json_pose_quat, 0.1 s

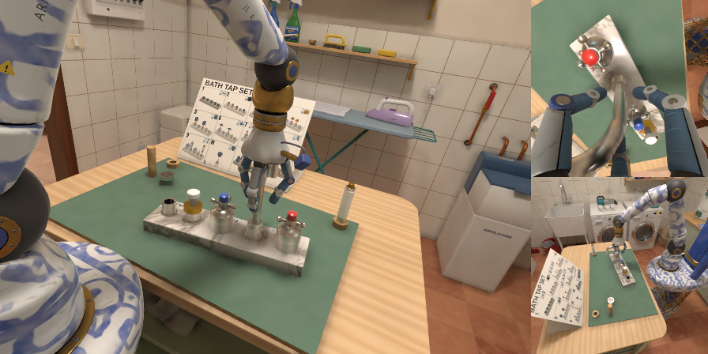R 430 -137 139, 0 0 -100, -62 78 0, 44, tips 0 -30 146, 26 15 147, -26 15 147. Base. Camera -48 -334 440, 84 33 -44, 42 -90 13
{"arm": {"position": [0.430, -0.137, 0.139], "rotation": [0.001, 0.330, -0.944, 0.001], "gripper": 0.044, "thumb": [0.000, -0.030, 0.146], "index": [0.026, 0.015, 0.147], "middle": [-0.026, 0.015, 0.147]}, "base": [0.000, 0.000, 0.000]}

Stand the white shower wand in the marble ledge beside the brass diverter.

{"arm": {"position": [0.430, -0.137, 0.165], "gripper": 0.043, "thumb": [0.000, -0.029, 0.146]}}
